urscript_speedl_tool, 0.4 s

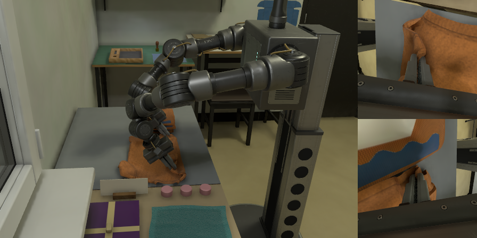R -37 746 1394, 61 79 7, 78 -62 9, 3. L -5 744 1118, 57 82 7, -81 57 -10, 4. Base. Camera 770, 1 43 90, 100 -3 0

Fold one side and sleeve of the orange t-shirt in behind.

speedl(in_tool([-0.002, 0.005, -0.004, 0.00, 0.02, 0.01]), a=5) # right
rq_move(205) # right
speedl(in_tool([-0.002, -0.005, -0.003, 0.00, 0.01, 0.02]), a=5) # left
rq_move(194) # left
set_base([0.000, 0.000, 0.000])
